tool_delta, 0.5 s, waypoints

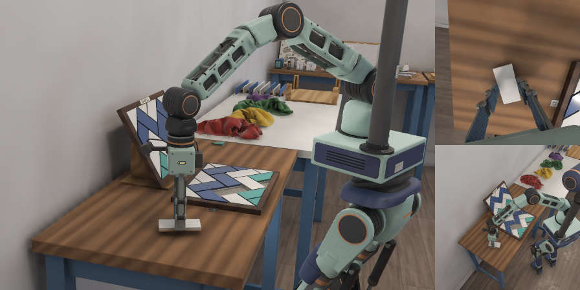R -71 516 1115, 1 100 -1, -13 1 99, 47. Base. Camera 554, 1 29 96, 100 -4 0

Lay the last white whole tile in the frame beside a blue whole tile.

R427598468499500480495 B500500500
